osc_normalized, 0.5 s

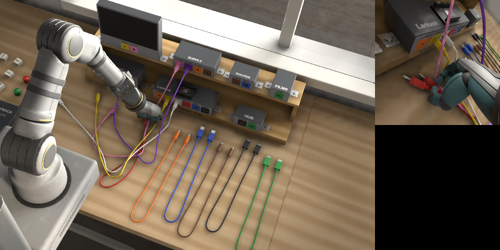R 446 -115 782, 6 22 -97, 26 -95 -20, 1, tips 15 28 90, 16 46 88, 5 37 60. Base. Camera -400 -547 2160, 53 19 -83, 39 -92 4

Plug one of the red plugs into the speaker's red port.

[0.000, -0.003, 0.001, 0.001, 0.005, -0.001, 0.64, -0.005, -0.057, 0.012, -0.010, 0.067, 0.013, 0.000, -0.001, 0.017, 0.000, 0.000, 0.000]
